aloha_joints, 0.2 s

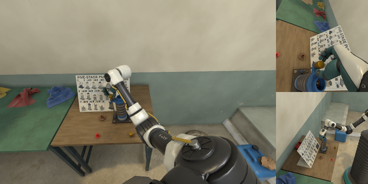R joints 37 16 89 28 -90 -17, 590 -298 245, 1 -1 -100, 94 35 1, 32, tips 15 23 125, 24 70 125, 6 70 125, -10 41 64, -22 40 58. Torso joints 444. Base. Head -42 41. Camera 55 -61 756, 57 -50 -65, -67 -75 0
[0.638, 0.280, 1.552, 0.482, -1.565, -0.304, 0.34, 0.015, 0.023, 0.125, 0.024, 0.070, 0.125, 0.006, 0.070, 0.125, -0.010, 0.041, 0.064, -0.022, 0.040, 0.058, 0.444, 0.000, 0.000, 0.000, -0.728, 0.709]

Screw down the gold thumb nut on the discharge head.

[0.774, 0.348, 1.333, 0.808, -1.684, -0.784, 0.33, 0.014, 0.023, 0.125, 0.024, 0.070, 0.125, 0.006, 0.071, 0.125, -0.010, 0.041, 0.065, -0.022, 0.040, 0.058, 0.444, 0.000, 0.000, 0.000, -0.727, 0.709]
